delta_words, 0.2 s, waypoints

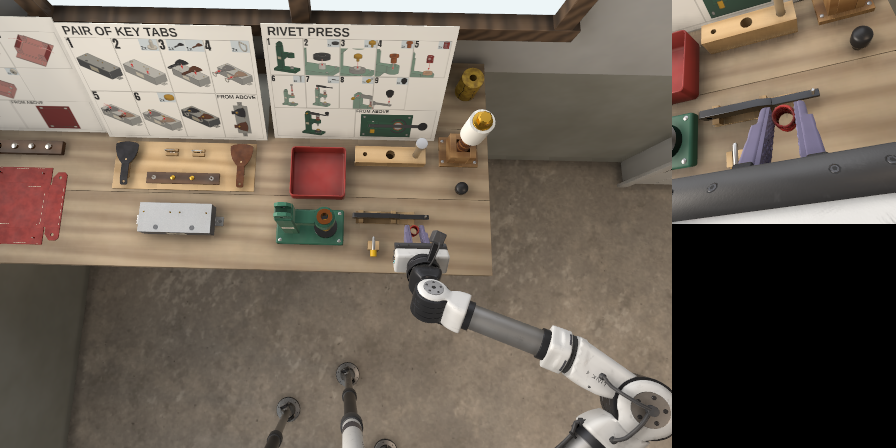R 175 970 161, 2 70 71, 100 0 -2, 23. Camera 1066, -1 98 18, 100 1 0

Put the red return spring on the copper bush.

R left 46 up 31 away 4 tipaway 0 close 22
